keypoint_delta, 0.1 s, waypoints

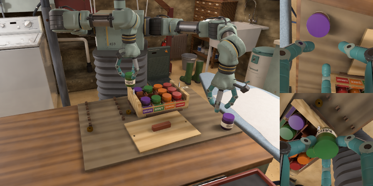R -49 367 864, -1 100 0, -57 0 82, 39, tips 0 -29 146, 23 14 146, -23 13 146. L 318 445 715, -1 100 0, -49 0 -87, 50, tips 0 33 146, 28 -16 146, -29 -17 146. Base. Camera 549, 0 47 88, 100 1 0

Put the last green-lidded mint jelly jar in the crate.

R559492508498500515506501484t500509497i489493495m511494495 L531503473511501501493500500t500500500i500501500m500500500 B500500500
